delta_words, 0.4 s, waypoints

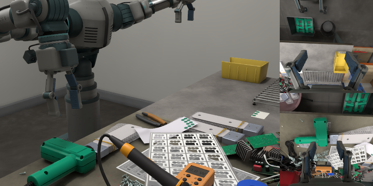R -167 250 671, 12 98 -14, 54 5 84, 56. L 188 134 1383, 1 100 0, 59 0 81, 96. Base. Camera 375, 0 31 95, 100 0 0

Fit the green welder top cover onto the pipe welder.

R left 3 up 26 away 19 tipaway 0 L right 0 tipaway 0 B500500500
